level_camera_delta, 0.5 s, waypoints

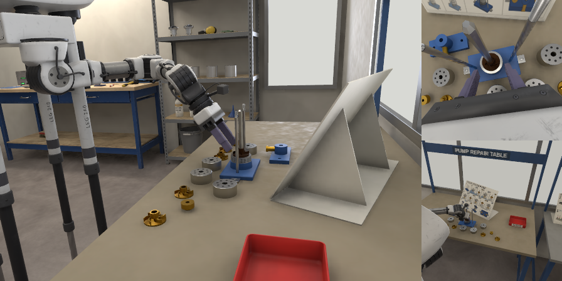R 43 244 847, 56 82 -16, -28 0 -96, 56. Base. Camera 322, -1 26 96, 100 5 0

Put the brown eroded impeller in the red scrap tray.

R529516491 B500500500
